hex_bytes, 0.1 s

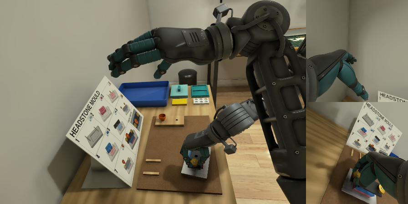R 78 539 438, -1 100 -1, -92 -1 39, 15, tips 10 33 123, 26 60 125, 6 67 125, -10 43 56. L -45 139 349, -78 57 26, 61 57 56, 96, tips 15 12 123, 21 -106 124, 4 -106 125, -13 -107 122. Camera 1435, -7 53 84, 99 13 0

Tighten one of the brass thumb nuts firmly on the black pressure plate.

800800800800800800FE98008008007FB7F27FC800800800800800800800800800800800800000800800800800800800800800800800800800
